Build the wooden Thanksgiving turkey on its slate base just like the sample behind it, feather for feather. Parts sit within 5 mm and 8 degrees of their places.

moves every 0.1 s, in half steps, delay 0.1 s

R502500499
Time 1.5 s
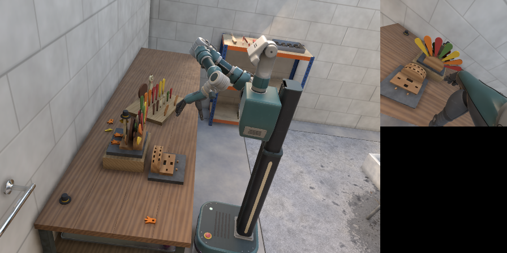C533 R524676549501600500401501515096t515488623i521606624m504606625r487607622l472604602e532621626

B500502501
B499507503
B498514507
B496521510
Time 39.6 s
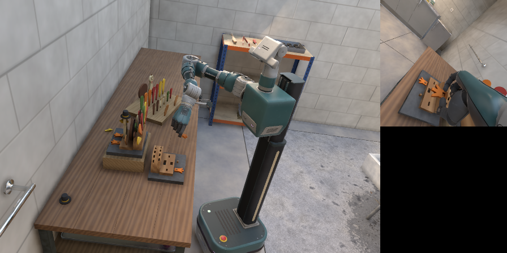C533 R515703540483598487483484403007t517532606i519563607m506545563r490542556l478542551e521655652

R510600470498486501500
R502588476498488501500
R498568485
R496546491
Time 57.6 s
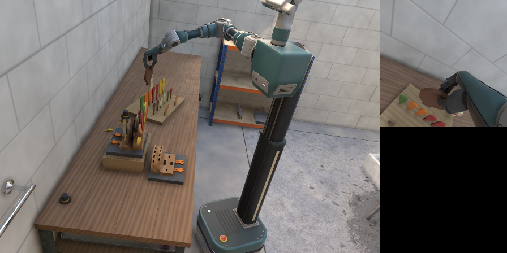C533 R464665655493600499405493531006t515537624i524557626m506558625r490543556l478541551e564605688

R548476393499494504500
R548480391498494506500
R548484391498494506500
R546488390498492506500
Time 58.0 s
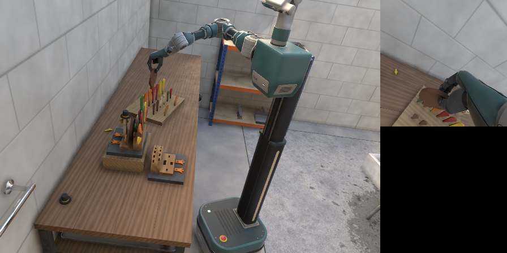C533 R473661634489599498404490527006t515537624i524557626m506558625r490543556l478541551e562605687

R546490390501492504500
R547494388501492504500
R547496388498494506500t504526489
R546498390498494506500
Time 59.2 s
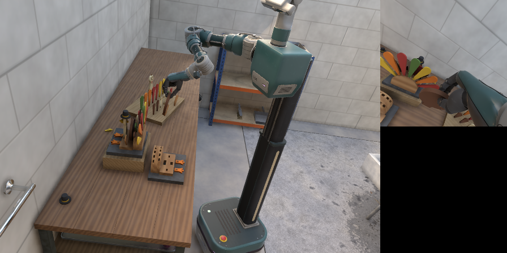C533 R498663569477597494403478514006t515536624i524557626m506558625r490543556l478541551e522613652

R534528395498494506500
R539540394
R531548399499496504500e478542382
R527556402499494504500e491546388
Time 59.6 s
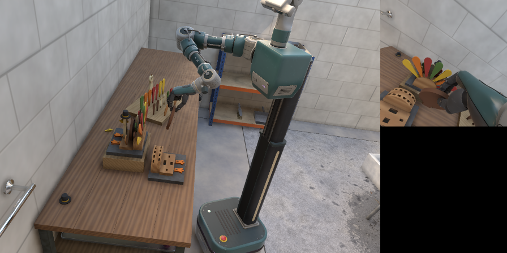C533 R505670548475596492404476511006t515536624i524557626m506558625r490543556l478541551e511609625

R520568410499494504500e499548404
R513582423497496503500e507554419
R504588441
R494582461498498501500
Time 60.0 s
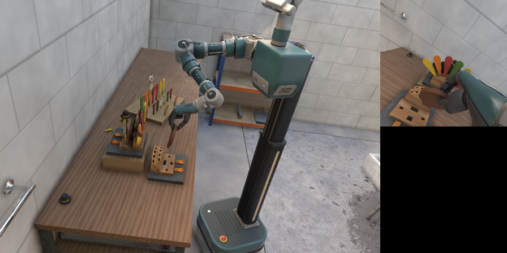C533 R508685531472596491404473508006t515536624i524557626m506558625r490543556l478541551e510618605

R491568481499498502500
R492548492499498502500
R495526497
hold
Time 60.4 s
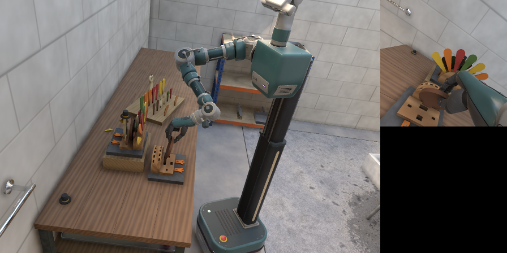C533 R506698527472596490404472507006t515536624i524557626m506558625r490543556l478541551e512627599

hold
hold
hold
Rt505526489i496484493
hold
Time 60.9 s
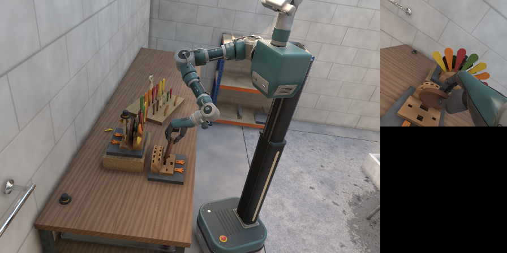C533 R505698527472595490404473507006t515536624i524557626m506558625r490543556l478541551e513628599

hold
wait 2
R502500501
hold
hold
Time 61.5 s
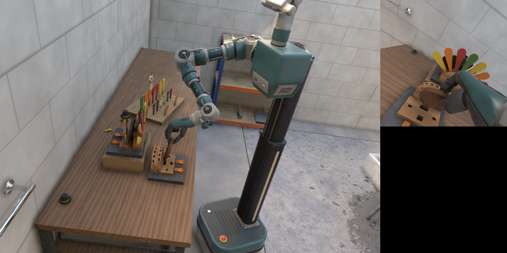C533 R505698527472595490404473507006t515536624i523557626m506558625r490543556l478541551e513628600

hold
R506514500499500502500e501502496
R508526502497498503500
R508526500
R504516499
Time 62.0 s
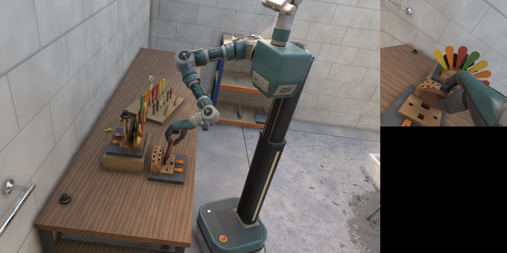C533 R506702527471595489404471506006t515536624i523557626m506558625r490543556l478541551e513629599

R502508499
R502506501
R505502505
R504502507502502501500
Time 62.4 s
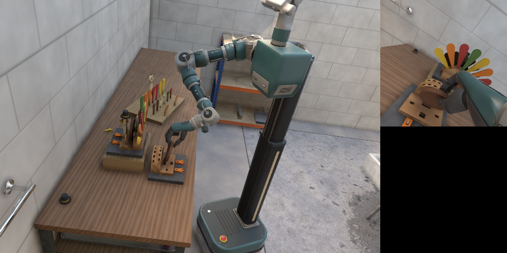C533 R506704527471595489404471506006t515536624i523557626m506558625r490543556l478541551e513631599

R503500495513504499500
R503502480521504499500
R511502476517504498500
R514502485
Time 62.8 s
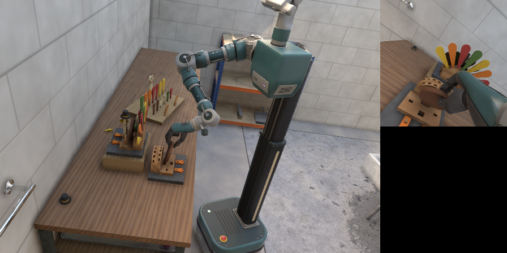C533 R506704526471596498404471506006t515536624i523557626m506558625r490543556l478541551e514631596

R500500494501500490500e496490501
R482498497499498479500t504526489i498485494
R469496500499500475500
R469498500499500475500
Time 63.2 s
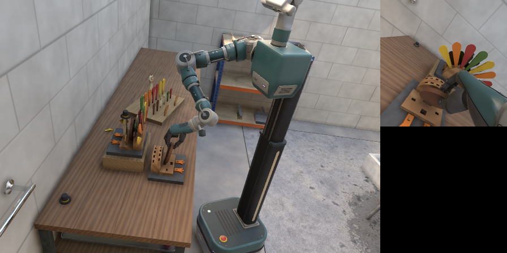C533 R505704525480598499402480506006t515536625i523557626m506558625r490543556l478541551e514630594

R473498499498500477500
R480498499499500481500
R488498499
hold
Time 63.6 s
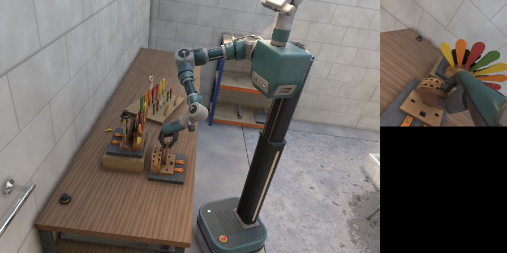C533 R500704525495600498400495506006t515536625i523557626m506558625r490543556l478541551e512628600

R502498501500500500500
hold
hold
hold
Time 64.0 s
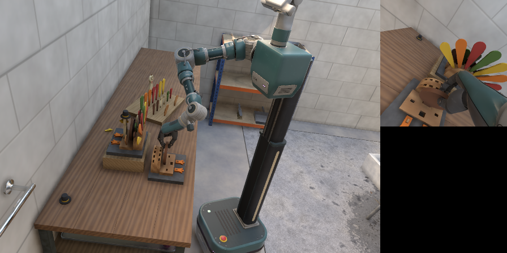C533 R500704525495600498400496506006t515536625i524557626m506558625r490543556l478541551e512627600

R502506499
R502510499
R502514499
R502510499t502520493i498489496m499491496
Rt501507498i499496499m500497499
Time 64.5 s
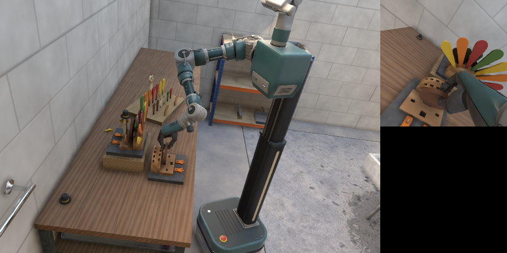C533 R500706525495600498400495506006t515536625i524557626m506558625r490543556l478541551e513628600

Rt500499500i500501500m500501500
Rt500499500i500501500m500501500
Rt500499500i500502500m500502500
Rt500498500i500502500m500502500
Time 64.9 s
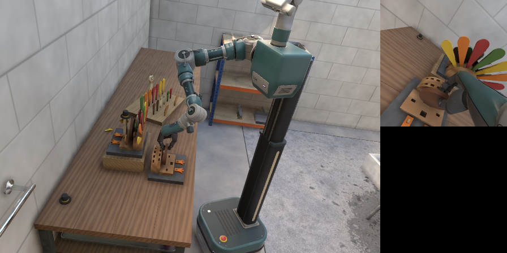C533 R500707525495600498400495506010t515534625i524559626m506559625r490543556l478541551e513629600

Rt500494499i500506499m500506499r500499501l500499501
Rt500491499i500509499m500509500r500499502l500499504
Rm500507500r500498506l500499503
Rt500496500i500504500r500499504l501499506
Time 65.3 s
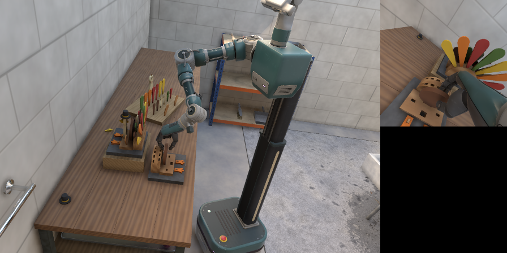C533 R500707525495600498400495506024t515527624i524566625m506567625r490542558l478540554e513629600

R502500499r500497504
Rr500498503l501499504
Rr500499503l500500502
Rl500500501
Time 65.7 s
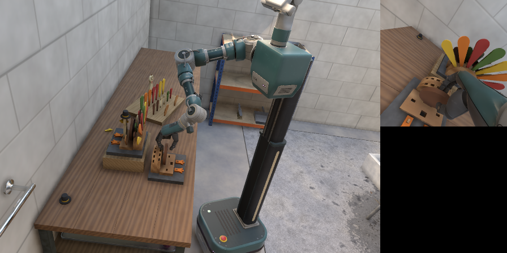C533 R500707525495600498400495506029t515525624i524569625m506569625r490539564l479539559e513629600

hold
Rr500501501
R504486501t501502500r500501502
R504460501t501508498i500497499m500497499r500501500l500500499e493474504
R504430509508494494500t500502500i500499500m500499500r500500501l501500500e486450513
R504404524521486485500t501507498i500496499m500496499r500500499l500500499e482424520
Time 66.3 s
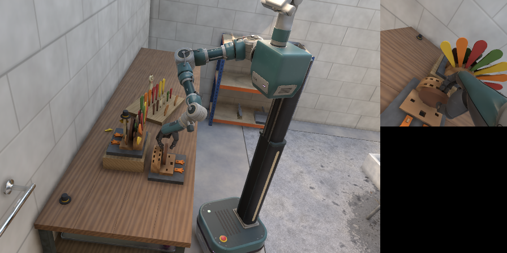C533 R500704525495600498400496506026t515527624i524568625m506568625r490540566l479539559e512627601

R503400544534476474500t500497501i500500501m500500501r500500501l500500501
R503410559540466465500m500501501
R503432567542460460500
R504452571539456455500
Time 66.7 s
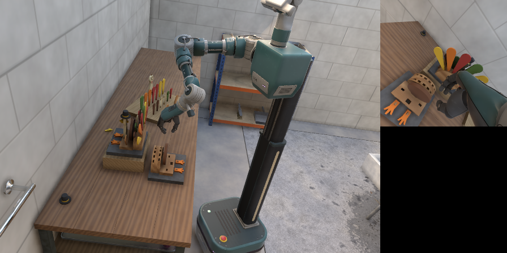C533 R501686534509598518401511492023t515528624i524567625m506567625r490540566l479539560e509612607

R502472575533454453500
R501484579528452452500
R500492583521452452500
R500498585515450450500
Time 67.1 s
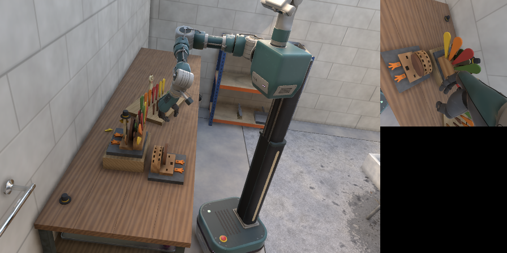C533 R502678550529584546416545469025t515527624i524567626m506567626r490540566l479539560e509606617

R499502587509448451500
R498504591501446451500
R498506593495446451500e519510567
R499508595490446454500e522508566
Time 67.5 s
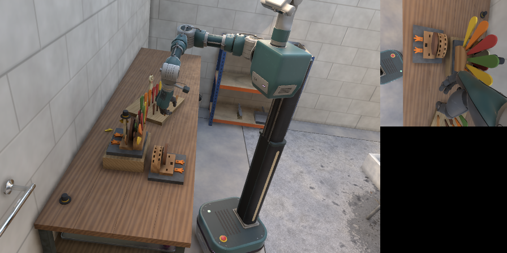C533 R501678568535570562452571448025t515527624i524567626m506567626r490540566l479539560e512607629

R499508597483444456500
R498510599476444458500
R498508601471446463500
R500510601466446466500
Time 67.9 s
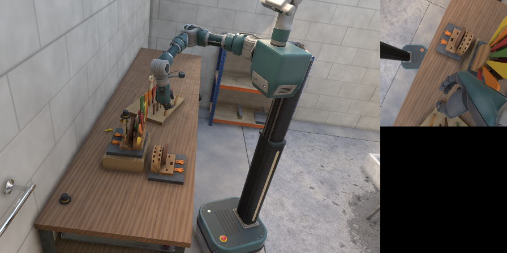C533 R500679588531567568498572430025t515527624i524567626m506567626r490540566l479539560e517609644

R500510601460448471500
R500510599457448474500
R502510600454448479500
R503512598450450485500e547502556
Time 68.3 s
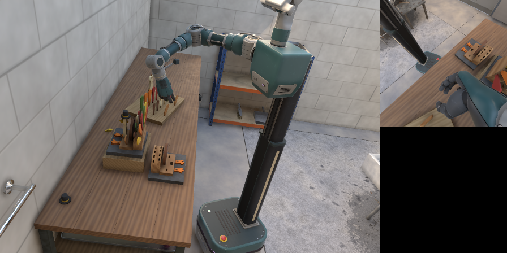C533 R499682608524578558538547421025t515527624i524567626m506567626r490540566l479539560e525612658

R501514596447452490500e546498552
R500516593445452496500
R501522587443454503500
R500528583444456508500
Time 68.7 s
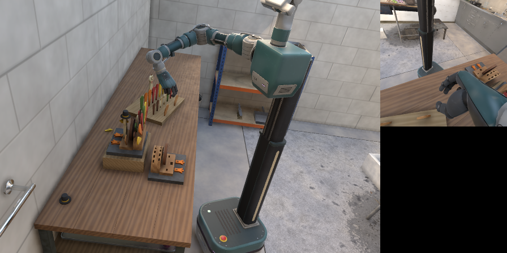C533 R498686626514593533567515427025t515527624i524567626m506567626r490540566l479539560e535612669

R501538575444456514500
R498554568443456518500
R496566555449462519500
R495574540459468520500
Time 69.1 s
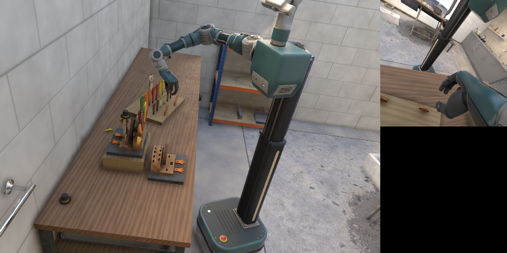C533 R497694641502600496586496448025t515527624i524567626m506567626r490540566l479539560e543614675

R497568520473478516500
R498552506485488508500
R501530498495494505500
R503512497
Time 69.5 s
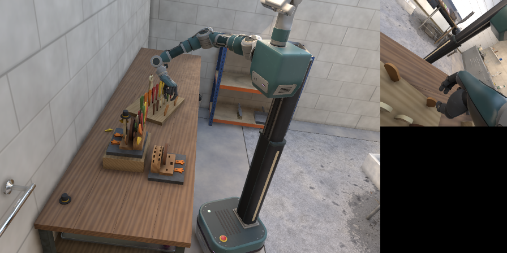C533 R495707646494596474593496463025t515527624i524567626m506567626r490540566l479539560e542619674

hold
hold
hold
hold
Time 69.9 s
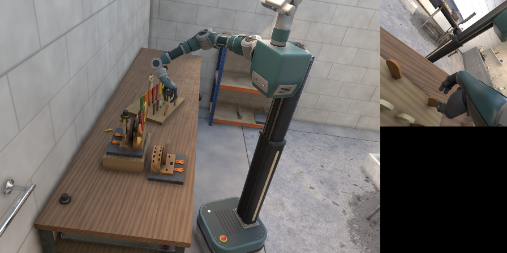C533 R495709645494596474593497465025t515527624i524567626m506567626r490540566l479539560e541620673

R500526492500502500500e484512483
R497552487t500502500i500498500m500497500
R498558485t500505499i500496499m500497499r500500499l500500499
R499542487t500502500i500498500m500498500r499500500
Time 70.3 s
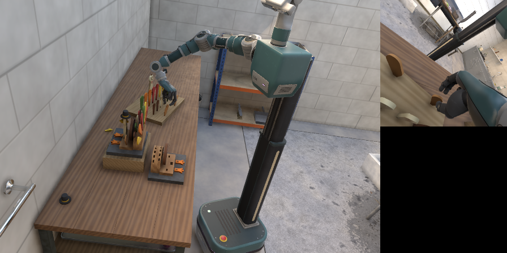C533 R494715644494596473593496464023t515528624i524566626m506566626r490540566l479539560e539622671

R502520492
Rl501500500
hold
Rt500501500i500496500m500497500
